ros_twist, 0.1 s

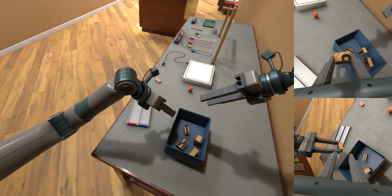R 620 -329 271, 15 68 -72, 30 -73 -62, 37. L 624 -196 161, 29 -56 -77, -60 -73 31, 49. Camera 245 -188 648, 65 15 -74, 23 -97 1

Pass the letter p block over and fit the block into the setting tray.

right_twist: {linear: {x: 0.000, y: 0.000, z: 0.000}, angular: {x: 0.00, y: 0.00, z: 0.00}}
right_gripper: {position: 0.037}
left_twist: {linear: {x: 0.007, y: 0.094, z: -0.052}, angular: {x: 0.25, y: 0.46, z: 0.47}}
left_gripper: {position: 0.039}
